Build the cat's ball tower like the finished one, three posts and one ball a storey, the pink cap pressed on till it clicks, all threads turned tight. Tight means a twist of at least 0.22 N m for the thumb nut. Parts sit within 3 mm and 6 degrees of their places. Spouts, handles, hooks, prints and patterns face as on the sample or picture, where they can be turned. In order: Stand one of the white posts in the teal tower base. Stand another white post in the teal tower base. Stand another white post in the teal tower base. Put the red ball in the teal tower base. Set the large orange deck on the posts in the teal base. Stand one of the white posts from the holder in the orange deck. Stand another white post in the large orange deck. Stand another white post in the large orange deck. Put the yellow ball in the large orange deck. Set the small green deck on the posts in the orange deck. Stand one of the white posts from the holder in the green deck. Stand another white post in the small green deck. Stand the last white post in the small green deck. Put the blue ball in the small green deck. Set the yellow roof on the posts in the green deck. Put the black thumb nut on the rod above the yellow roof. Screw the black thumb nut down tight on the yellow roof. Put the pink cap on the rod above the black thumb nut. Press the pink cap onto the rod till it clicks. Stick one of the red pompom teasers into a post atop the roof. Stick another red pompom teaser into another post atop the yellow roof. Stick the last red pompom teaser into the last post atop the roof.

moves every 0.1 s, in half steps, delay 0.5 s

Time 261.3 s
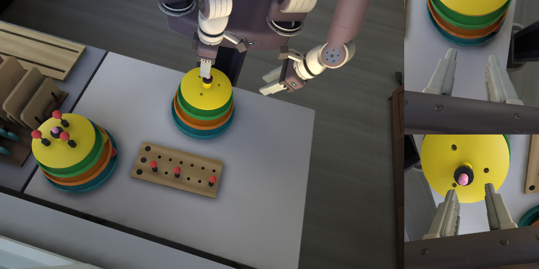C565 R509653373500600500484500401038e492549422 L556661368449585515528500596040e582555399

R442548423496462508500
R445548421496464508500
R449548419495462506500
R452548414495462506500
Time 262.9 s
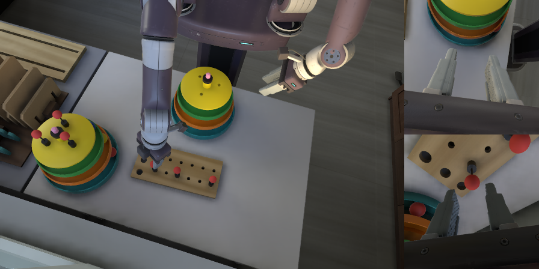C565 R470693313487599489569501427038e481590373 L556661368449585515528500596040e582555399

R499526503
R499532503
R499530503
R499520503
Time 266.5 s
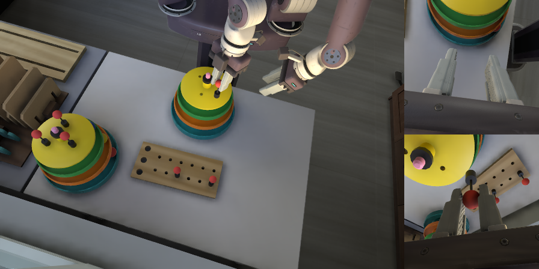C565 R520648359488598487569499428022e500552415 L556661368449585515528500596040e582555398

R497552509500500500500
R498536504
R499518503
hold
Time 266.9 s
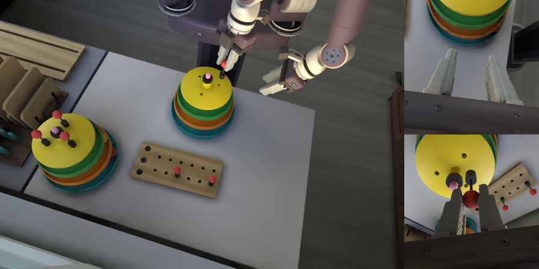C565 R523648375488598488569500428022e498549426 L556661368449585515528500596040e582555398

hold
hold
R499500503
R502504503
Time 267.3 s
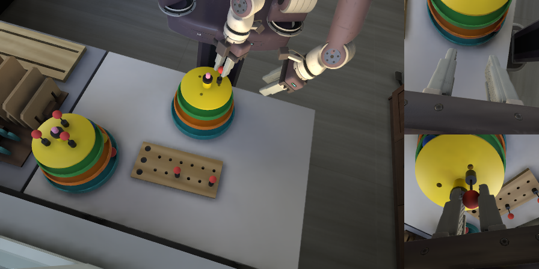C565 R522658377487599488569500428022e501551423 L556661368449585515528500596040e582555399

R503506505
R502508503
R501508502
R501508502
R499508503
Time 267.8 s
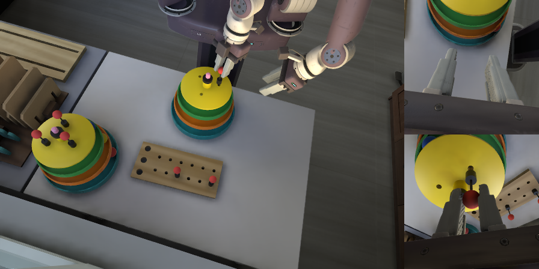C565 R523658377488599488569500428022e501551423 L556661368449585515528500596040e582555399

R498508501
R498508501
R498510501
hold
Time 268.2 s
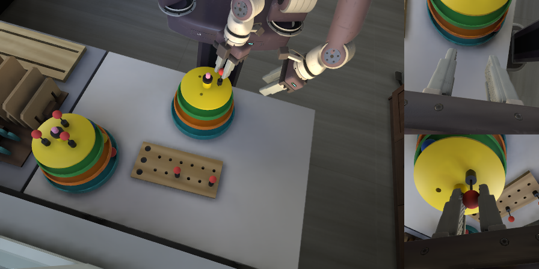C565 R523660377488599488569500428022e502552422 L556661368449585515528500596040e582555399

hold
hold
R498498501
hold
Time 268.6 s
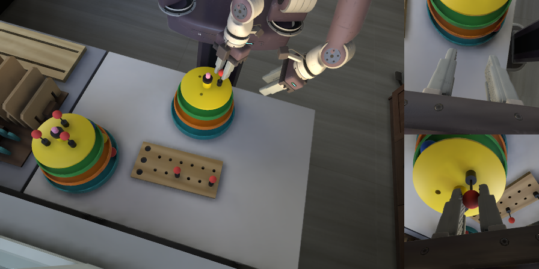C565 R523661377488598488569500428022e503553421 L556661368449585515528500596040e582555399

hold
hold
R498498501500500500511
hold
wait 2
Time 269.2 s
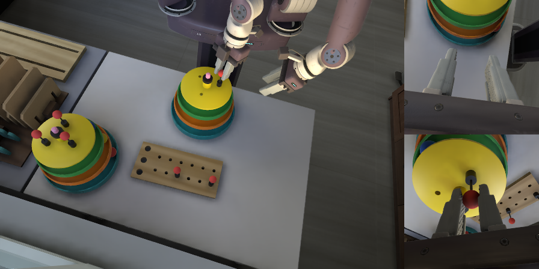C565 R523662377488599488569500428022e503553421 L556661368449585515528500596040e582555399

R499496503
R499482503
R499466503
R499448498
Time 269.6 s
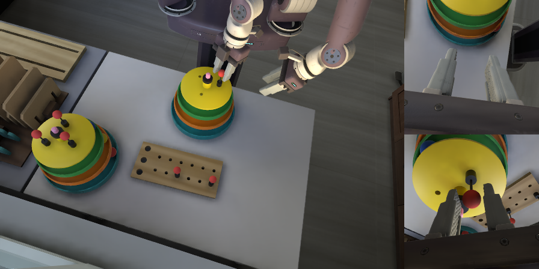C565 R523662377488599488569500428033e503553420 L556661368449585515528500596040e582555399

R499444491498498501505
R497462475498492501500
R497490453498488504500
R494518429498482504500
R495534409495478503500
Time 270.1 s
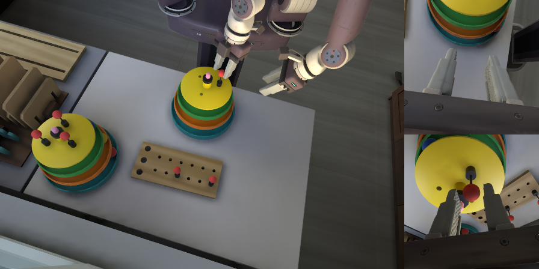C565 R523657377488599488569500428033e501552422 L556661368449585515528500596040e582555399

R494546400493476505500
R494550400492474503500
R493554402492474503500
R493556402492474503500
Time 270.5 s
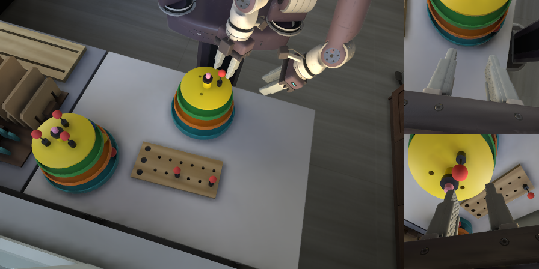C565 R523651370487598486574500432038e500550423 L556661368449585515528500596040e582555399

R495556401492476503500
R495556401491476501500
R495556401491474501500
R495556401491474501500
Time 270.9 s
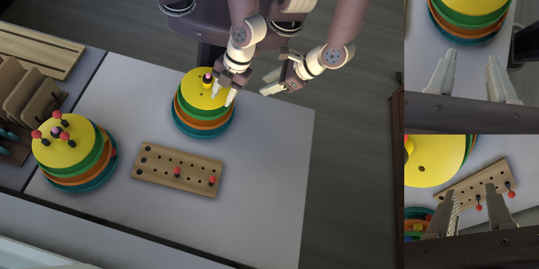C565 R522661349487597481584500446038e504558408 L556661368449585515528500596040e582555399

R495556401491474501500
R496556406491476501500
R496560417490478500500
R497560436492484498500
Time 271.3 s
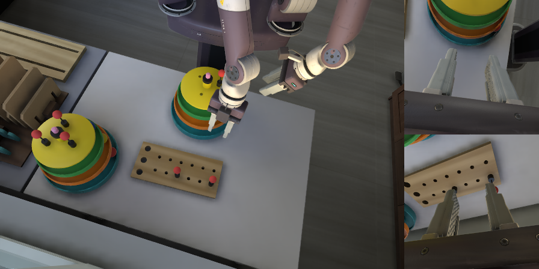C565 R520673329489596475592501462038e507570393 L556661368449585515528500596040e582555399

R498550462494490499500
R500534486
R499516498
hold
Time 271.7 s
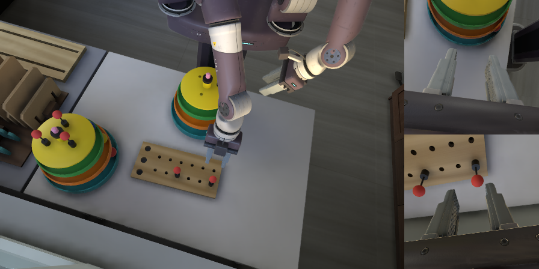C565 R519685309493595470598501478038e507585380 L556661368449585515528500596040e582555399

hold
hold
R499512503
R499526503
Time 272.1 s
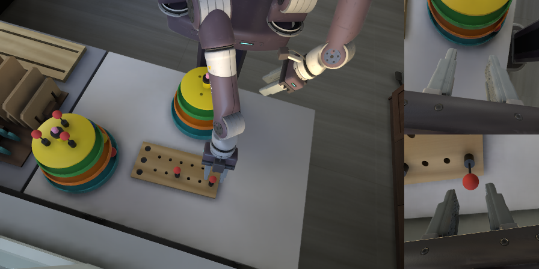C565 R519694301495594467599500485038e507597374 L556661368449585515528500596040e582555399

R499534503
R500530500
R498518501
R499506503
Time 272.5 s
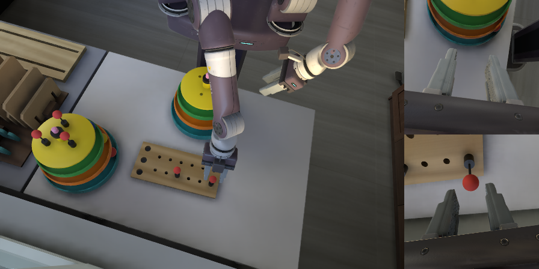C565 R519695301495594466599500485038e507597373 L556661368449585515528500596040e582555399

hold
hold
R498498501500500500475
hold
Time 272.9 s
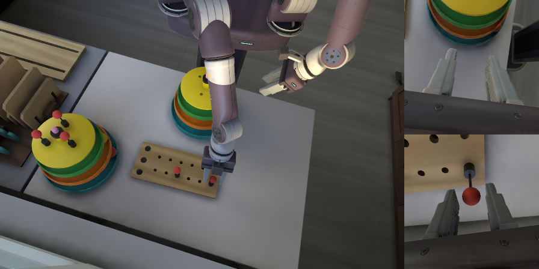C565 R519701301495594467599500485038e507602372 L556661368449585515528500596040e582555399

hold
hold
R499496503
R499486503
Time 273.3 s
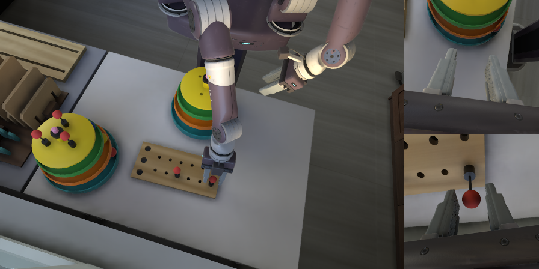C565 R519702301495594466599500485038e507603372 L556661368449585515528500596040e582555399

R498472504
R497448509
R495430521
R492422545
R489426568
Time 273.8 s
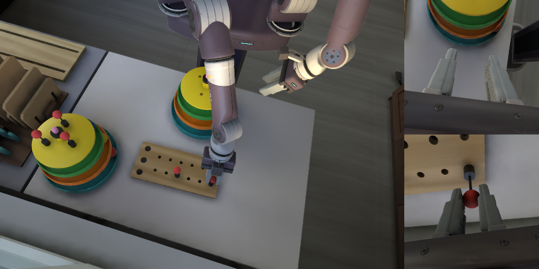C565 R519701301495594467599500485022e507603372 L556661368449585515528500596040e582555399

R485428581
R483430585
R484430586
R484432586
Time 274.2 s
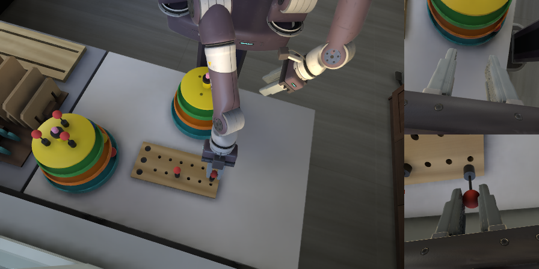C565 R519691304495594466599500485022e506594375 L556661368449585515528500596040e582555399

R484436589
R484438589
R483442592
R484444593
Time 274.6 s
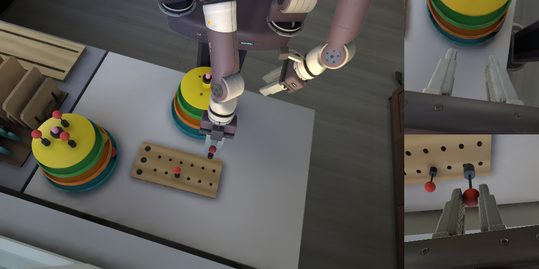C565 R516676320495594466599500485022e504576386 L556661368449585515528500596040e582555399

R483446595
R483450595
R484460586
R486474575
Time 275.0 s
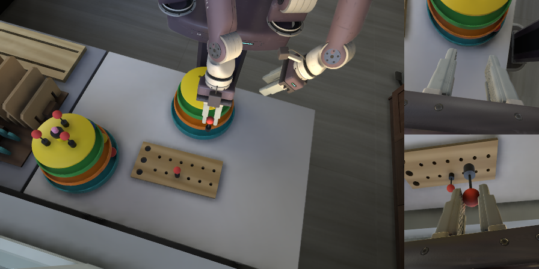C565 R513663338495594466599500485022e500561402 L556661368449585515528500596040e582555399

R490504553
R496532532
R497542514
R499534506
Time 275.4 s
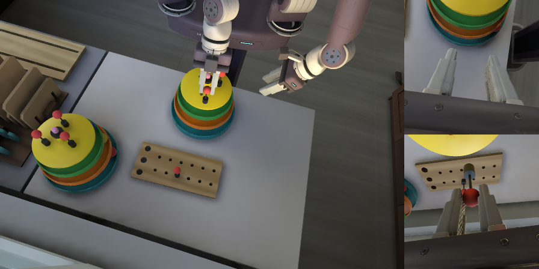C565 R510652357495594466599500485022e494551421 L556661368449585515528500596040e582555398

R499518503
hold
hold
hold
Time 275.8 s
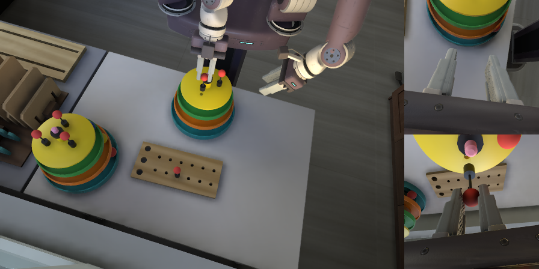C565 R508654366495594467599500485022e491549429 L556661368449585515528500596040e582555399

hold
R498502497
R497506495
R496508498
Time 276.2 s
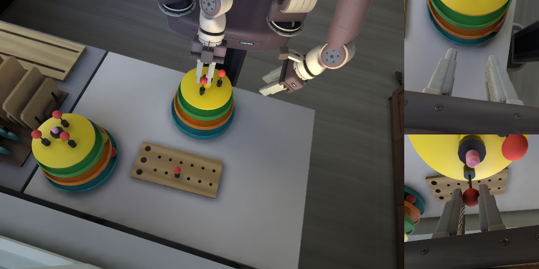C565 R508658367495594467599500485022e493551427 L556661368449585515528500596040e582555399

R497506499498500501500
R498508501
R498512501
R499516503
R498518504
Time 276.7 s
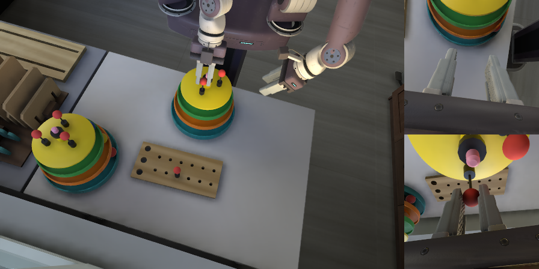C565 R508659366495594467599500485022e493551426 L556661368449585515528500596040e582555399

R499500498500500500500
R497500499503500501500
hold
hold
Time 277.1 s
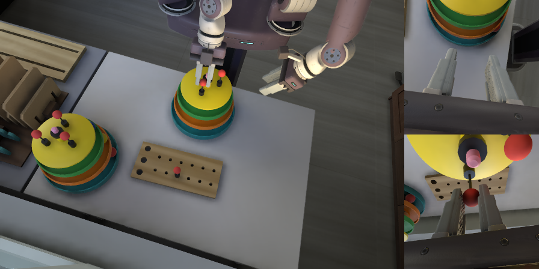C565 R508659366494594465599500485022e493552426 L556661368449585515528500596040e582555398

hold
hold
hold
R498506504502500499500
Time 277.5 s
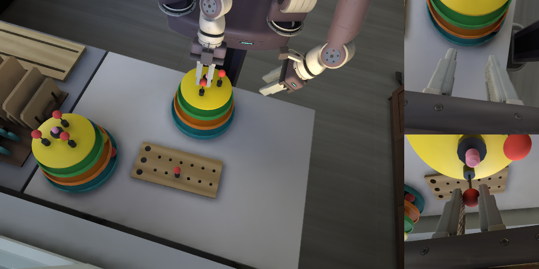C565 R508659365494594465599500485022e493552426 L556661368449585515528500596040e582555399

R498512504
R498516504
R499522503
R498524501
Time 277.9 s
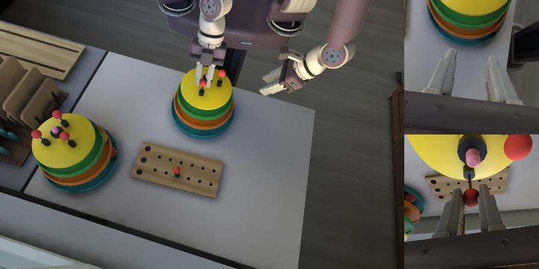C565 R508659366494594466599500485022e493552426 L556661368449585515528500596040e582555399

R496524501
hold
hold
hold
